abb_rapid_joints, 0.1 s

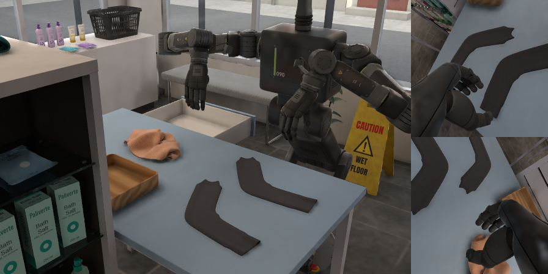R joints 91 56 -72 124 84 -86 37, 389 -180 1017, -21 -13 -97, 84 49 -25, 47, tips 15 16 125, 21 77 125, 4 78 125, -12 79 122, -28 81 109. L joints 70 51 -46 118 77 -100 28, 416 211 1018, -22 12 -97, -85 47 25, 47, tips 15 -16 125, 21 -77 125, 4 -78 125, -12 -79 122, -28 -81 109. Torso joints 279. Base. Camera 1556 760 1557, -71 -57 -41, -62 78 0
T_ROB_R: MoveAbsJ [90.6,56.1,-72.0,123.5,84.1,-86.0,36.7], vmax, fine, tool0;
T_ROB_R: g_MoveTo 46.7;
T_ROB_R: Set_thumb [15.2,15.8,124.5];
T_ROB_R: Set_index [21.0,77.5,125.4];
T_ROB_R: Set_middle [4.1,77.6,125.2];
T_ROB_R: Set_ring [-12.4,78.6,121.8];
T_ROB_R: Set_little [-27.6,80.5,109.1];
T_ROB_L: MoveAbsJ [69.8,51.0,-45.7,117.6,76.7,-99.8,27.6], vmax, fine, tool0;
T_ROB_L: g_MoveTo 46.9;
T_ROB_L: Set_thumb [15.2,-16.0,124.6];
T_ROB_L: Set_index [21.0,-77.5,125.3];
T_ROB_L: Set_middle [4.1,-78.4,125.4];
T_ROB_L: Set_ring [-12.4,-78.8,121.7];
T_ROB_L: Set_little [-27.6,-81.0,109.3];
Set_torso [279.0];
Set_base [0.0,0.0,0.0];

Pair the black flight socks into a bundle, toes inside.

T_ROB_R: MoveAbsJ [88.1,51.6,-73.9,120.8,78.2,-82.9,38.6], vmax, fine, tool0;
T_ROB_R: g_MoveTo 50.1;
T_ROB_R: Set_thumb [15.3,14.1,124.5];
T_ROB_R: Set_index [21.0,79.0,125.3];
T_ROB_R: Set_middle [4.1,79.2,125.1];
T_ROB_R: Set_ring [-12.4,80.1,121.7];
T_ROB_R: Set_little [-27.5,81.8,109.0];
T_ROB_L: MoveAbsJ [67.9,49.1,-47.2,111.1,70.4,-94.9,25.0], vmax, fine, tool0;
T_ROB_L: g_MoveTo 49.6;
T_ROB_L: Set_thumb [15.3,-14.3,124.5];
T_ROB_L: Set_index [20.9,-78.9,125.3];
T_ROB_L: Set_middle [4.1,-78.8,125.4];
T_ROB_L: Set_ring [-12.4,-79.3,121.7];
T_ROB_L: Set_little [-27.5,-81.3,109.2];
Set_base [-0.2,0.1,0.0];
